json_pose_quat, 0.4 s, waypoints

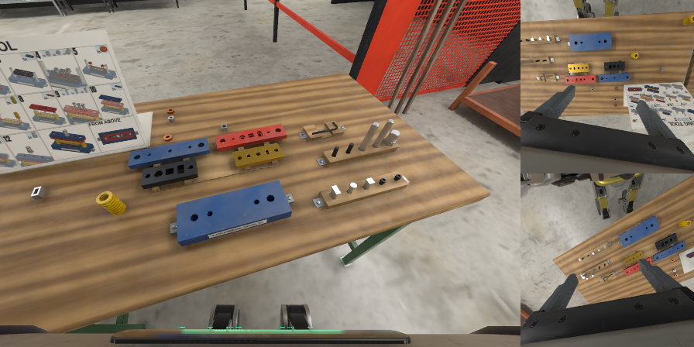R 309 -147 1357, 0 0 -100, 0 100 0, 110. L 427 189 1349, 0 0 -100, 0 100 0, 110. Base. Head 0 52. Camera 116 0 1283, 61 0 -79, 0 -100 0
{"right": {"position": [0.309, -0.147, 1.357], "rotation": [0.001, -0.001, -1.000, -0.001], "gripper": 0.110}, "left": {"position": [0.427, 0.189, 1.349], "rotation": [0.000, 0.001, -1.000, 0.001], "gripper": 0.110}, "base": [0.000, 0.000, 0.000], "head": [0.001, 0.908]}

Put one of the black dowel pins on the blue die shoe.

{"right": {"position": [0.307, -0.149, 1.358], "rotation": [0.000, -0.001, -1.000, -0.001]}, "left": {"position": [0.427, 0.187, 1.350]}, "base": [0.012, 0.000, 0.038], "head": [0.003, 0.904]}
